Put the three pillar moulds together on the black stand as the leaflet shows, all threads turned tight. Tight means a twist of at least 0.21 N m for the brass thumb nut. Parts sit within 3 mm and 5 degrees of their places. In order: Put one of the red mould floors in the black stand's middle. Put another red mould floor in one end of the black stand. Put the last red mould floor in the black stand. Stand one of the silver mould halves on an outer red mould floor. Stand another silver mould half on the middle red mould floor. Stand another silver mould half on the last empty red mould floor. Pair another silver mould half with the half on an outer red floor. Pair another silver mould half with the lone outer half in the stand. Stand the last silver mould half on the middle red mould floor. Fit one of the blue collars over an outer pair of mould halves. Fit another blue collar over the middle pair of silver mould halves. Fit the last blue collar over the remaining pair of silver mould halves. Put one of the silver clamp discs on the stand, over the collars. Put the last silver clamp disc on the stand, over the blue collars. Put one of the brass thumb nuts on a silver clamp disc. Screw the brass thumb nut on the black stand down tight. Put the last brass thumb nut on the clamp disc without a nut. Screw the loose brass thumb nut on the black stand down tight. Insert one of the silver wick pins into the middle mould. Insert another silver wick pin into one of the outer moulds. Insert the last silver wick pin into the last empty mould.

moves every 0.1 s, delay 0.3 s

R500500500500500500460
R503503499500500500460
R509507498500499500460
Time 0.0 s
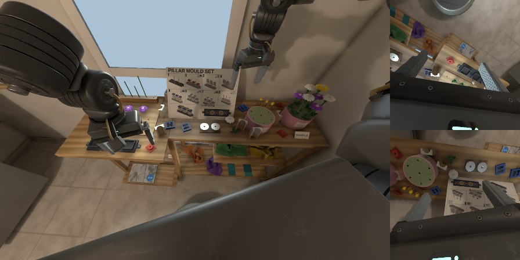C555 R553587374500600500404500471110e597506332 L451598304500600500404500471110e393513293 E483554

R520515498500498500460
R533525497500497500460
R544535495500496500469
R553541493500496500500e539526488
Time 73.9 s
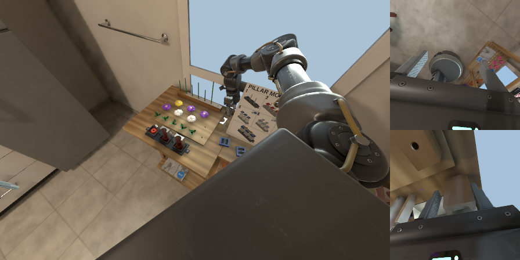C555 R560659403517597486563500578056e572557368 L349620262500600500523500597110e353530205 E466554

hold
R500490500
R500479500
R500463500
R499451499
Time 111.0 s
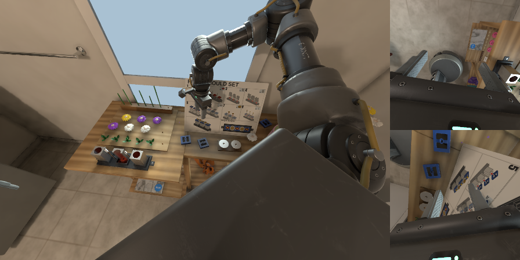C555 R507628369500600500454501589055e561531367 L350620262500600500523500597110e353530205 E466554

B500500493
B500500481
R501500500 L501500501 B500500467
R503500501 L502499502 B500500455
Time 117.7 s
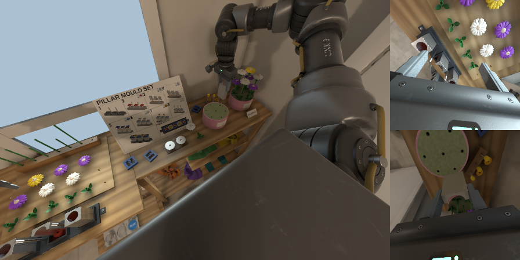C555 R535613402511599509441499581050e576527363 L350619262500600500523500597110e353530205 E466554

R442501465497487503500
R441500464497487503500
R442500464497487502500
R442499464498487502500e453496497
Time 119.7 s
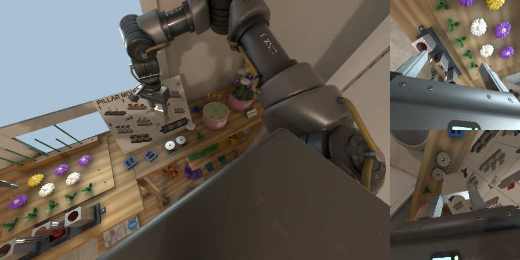C555 R461612355500600500407500536050e519521358 L350619262500600500523500597110e353530205 E466554

R498499498 L498501497 B500500547
B500500555
R499499499500499500500 L500500498 B500500563
B500500568
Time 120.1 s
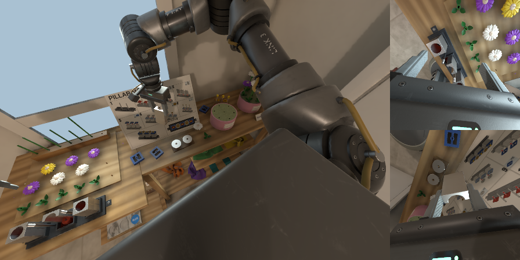C555 R461612355500600500407500536050e519521358 L350619262500600500523500597110e353530205 E466554

B500500573
B500500575
B500500577
B500500578
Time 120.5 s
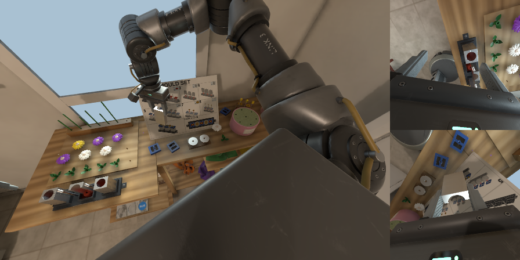C555 R461612355500600500406500535050e523521357 L349619262500600500523500597110e352530209 E466554

B500500577
L501499499 B500500574
B500500568
B500500563
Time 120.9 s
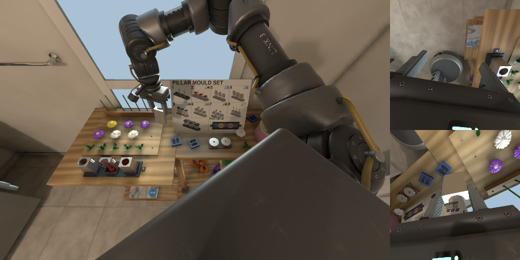C555 R461612355500600500406500535050e519521358 L350620262500600500523500597110e353530204 E466554

B500500555
L501499501 B500500547
B500500539
L501500501 B500500528
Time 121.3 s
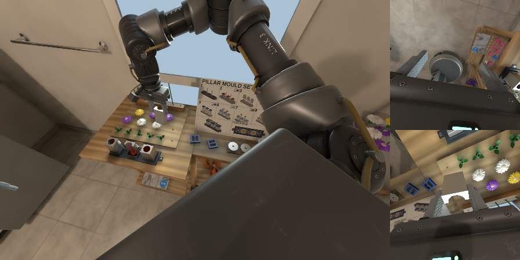C555 R461612355500600500406500535050e519521358 L350620262500600500523500597110e353530204 E466554

R502500501 L501500502 B500500517
R503500501 B500500507
hold
hold
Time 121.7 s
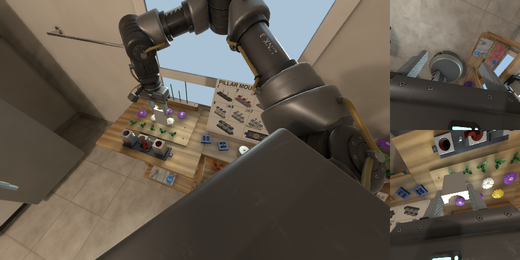C555 R461612356500600500406500535050e519521358 L350620262500600500523500597110e353530205 E466554

hold
hold
hold
R494499496501500500500
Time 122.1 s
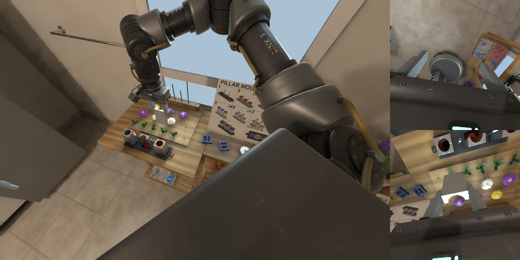C555 R461612355500600500406500535050e519521358 L350619262500600500523500597110e353530205 E466554

R487500492502500499500
R474500484504500498500
R461500476506500497500
R454502471508500497500
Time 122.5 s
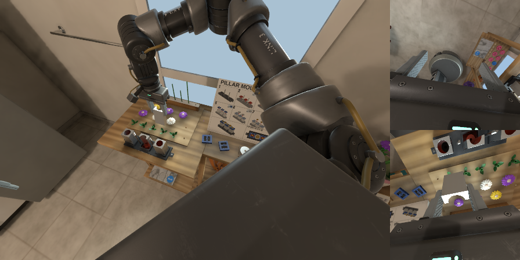C555 R458612354500600502406500535050e516521356 L349619262500600500523500597110e353530205 E466554

R452508470508499497500e443503459
R463519476507499498500e452510464
R475530485505500499500
R488541493
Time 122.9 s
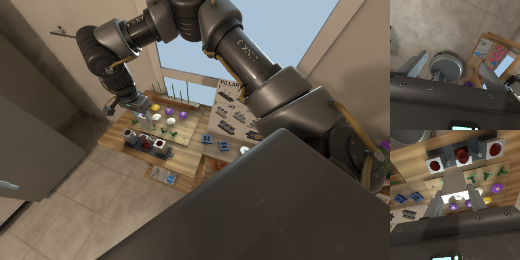C555 R440614343505599512406501534050e494522342 L350620262500600500523500597110e353530205 E466554

R497547499
R501546501
R500539500
R500528499
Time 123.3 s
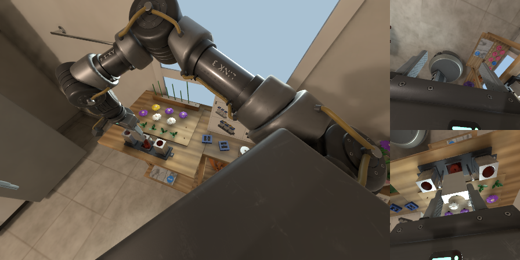C555 R433628338507598516406501534050e483530336 L350620262500600500523500597110e353530205 E466554

R501517499
R501507500
hold
hold
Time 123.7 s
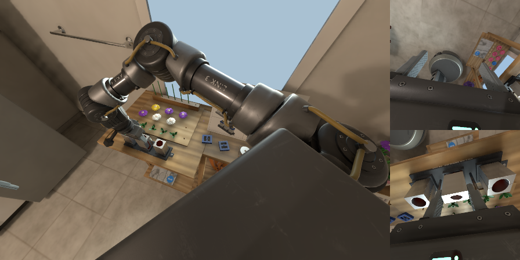C555 R433644338506599516406500534050e481543337 L350620262500600500523500597110e353530205 E466554

hold
hold
R501499501
R502499503
R502500504
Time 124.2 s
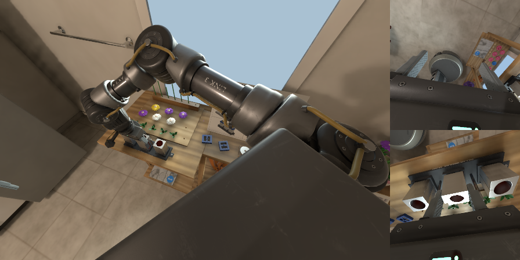C555 R433644338506599516406500534050e480543336 L350619262500600500523500597110e353530205 E466554

R501501503500501500500
R501502501
R500504500
R500505500
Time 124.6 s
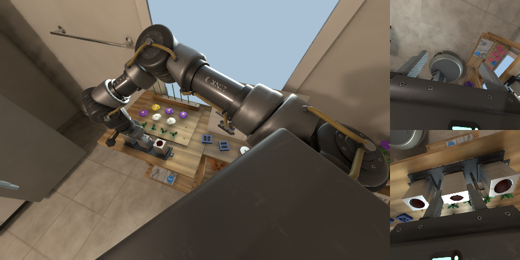C555 R433644339506599516406500535050e481544337 L350619262500600500523500597110e353530205 E466554

R501505500
R501505500
R501505500
R500504500
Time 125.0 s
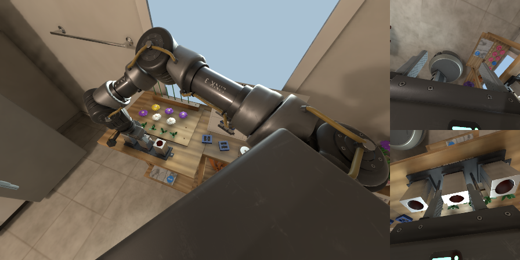C555 R433646339506599516406500535050e481545337 L350620262500600500523500597110e353530205 E466554

R500503500
hold
R501501500
hold
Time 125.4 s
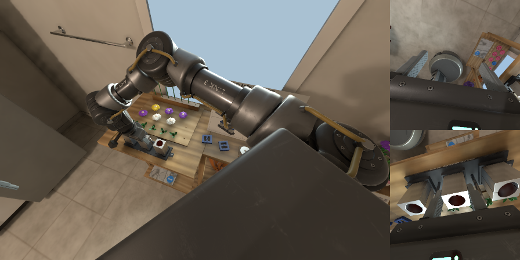C555 R433648339506599516406500535050e480547337 L350619262500600500523500597110e353530205 E466554

hold
R500500500
hold
hold
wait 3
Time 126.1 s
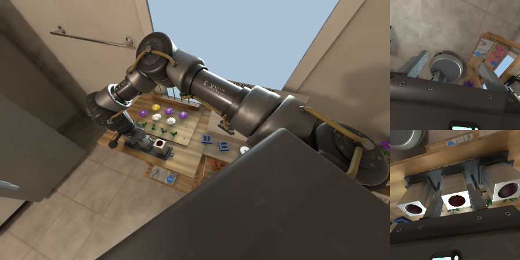C555 R433648339506599516406500535050e480547337 L350619262500600500523500597110e353530205 E466554

hold
hold
R500500500500500500510
R500501500500500500505
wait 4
R501490500
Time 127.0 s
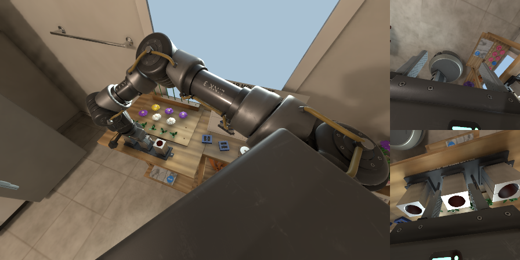C555 R433649339506599516406500535055e480547337 L350619262500600500523500597110e353530205 E466554

R501479500
R500467500
R502460499500500500512
R508468500499503500500
R518483503498508501500
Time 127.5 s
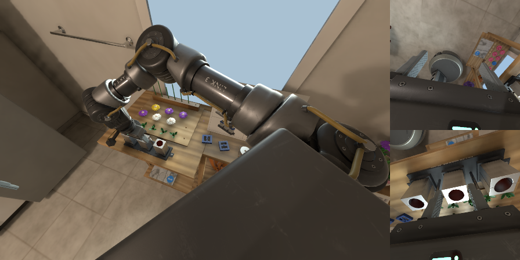C555 R433640339506599516406500535055e481541337 L350620262500600500523500597110e353530205 E466554

R535494506496515502500
R550499509495521503500
R562501510494526504500
R568500510494529505500
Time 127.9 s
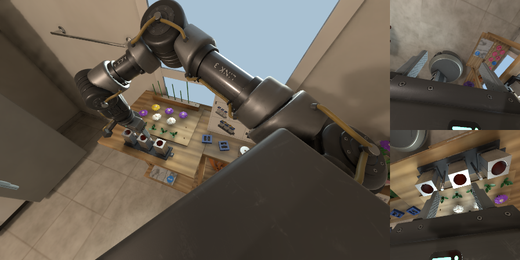C555 R439631340506599514410500543067e486534341 L350620262500600500523500597110e353530205 E466554

R568500510494530505500
R568501510494530506500e582505530
R567505510495529507500e585508522
R568512511496529507500e587515514
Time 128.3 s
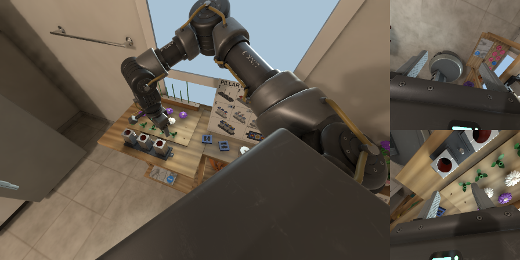C555 R466631344503600504434499575067e511534358 L350619262500600500523500597110e353530205 E466554

R567525512497530507500
R565536512498529507500
R554542510499523506500
R540542508500517504500
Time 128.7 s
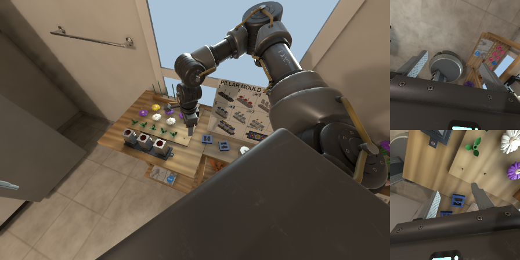C555 R498637350490600498478500598067e557542369 L350620262500600500523500597110e353530205 E466554

R524532505500511502500
R510519502501505501500
R503509501
R500503500500500500500
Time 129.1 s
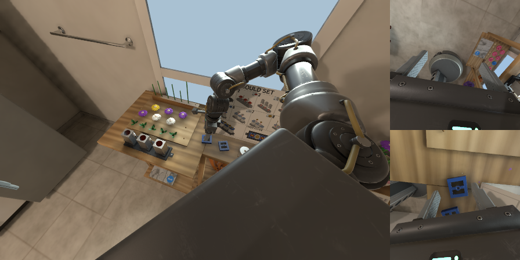C555 R516654354483599501506500600067e580556366 L349619262500600500523500597110e352530205 E466554

hold
hold
R501504501
R501509501
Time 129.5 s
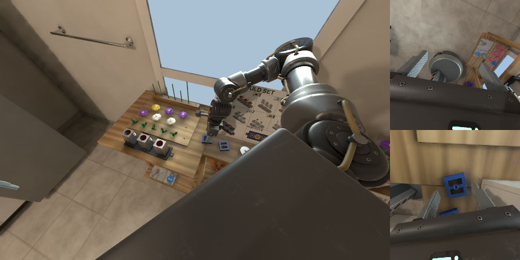C555 R517656354483599501507500600067e582558366 L350620262500600500523500597110e353530205 E466554

R501516501500501500500e498507501
R500520500e495510501
R500517500e497509501
R500511500500500500477
